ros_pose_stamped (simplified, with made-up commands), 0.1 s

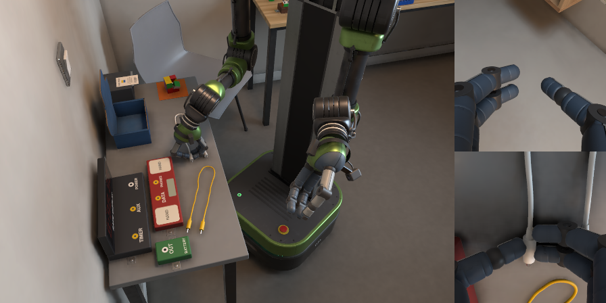R 410 -119 -2, 3 6 -100, -92 38 0, 5, tips 0 -12 126, 12 10 129, -12 10 130. L 542 406 363, 85 20 -49, 26 65 71, 23, tips 0 20 145, 12 -19 147, -12 -19 147. Base. Camera 929 609 979, -47 -49 -73, -71 70 -2
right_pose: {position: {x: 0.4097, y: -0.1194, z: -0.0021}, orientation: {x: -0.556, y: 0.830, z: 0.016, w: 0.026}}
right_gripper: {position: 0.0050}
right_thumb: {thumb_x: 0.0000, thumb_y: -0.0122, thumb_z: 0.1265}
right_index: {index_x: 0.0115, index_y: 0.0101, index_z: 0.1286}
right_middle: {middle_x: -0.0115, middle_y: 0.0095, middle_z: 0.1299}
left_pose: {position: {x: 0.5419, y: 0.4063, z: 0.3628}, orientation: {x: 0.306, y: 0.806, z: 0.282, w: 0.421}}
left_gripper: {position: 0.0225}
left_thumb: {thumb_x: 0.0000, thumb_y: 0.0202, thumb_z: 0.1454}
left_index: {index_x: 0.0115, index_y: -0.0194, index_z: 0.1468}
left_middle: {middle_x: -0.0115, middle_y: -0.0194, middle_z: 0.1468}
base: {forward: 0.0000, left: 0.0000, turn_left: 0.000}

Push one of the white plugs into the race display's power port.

right_pose: {position: {x: 0.4086, y: -0.1201, z: 0.0064}, orientation: {x: -0.556, y: 0.831, z: 0.017, w: 0.025}}
right_gripper: {position: 0.0000}
right_thumb: {thumb_x: 0.0000, thumb_y: -0.0041, thumb_z: 0.1227}
right_index: {index_x: 0.0115, index_y: 0.0047, index_z: 0.1267}
right_middle: {middle_x: -0.0115, middle_y: 0.0029, middle_z: 0.1265}
left_pose: {position: {x: 0.5424, y: 0.4062, z: 0.3624}, orientation: {x: 0.306, y: 0.806, z: 0.282, w: 0.421}}
left_thumb: {thumb_x: 0.0000, thumb_y: 0.0203, thumb_z: 0.1452}
left_index: {index_x: 0.0115, index_y: -0.0193, index_z: 0.1461}
left_middle: {middle_x: -0.0115, middle_y: -0.0193, middle_z: 0.1461}
base: {forward: 0.0001, left: 0.0000, turn_left: 0.000}
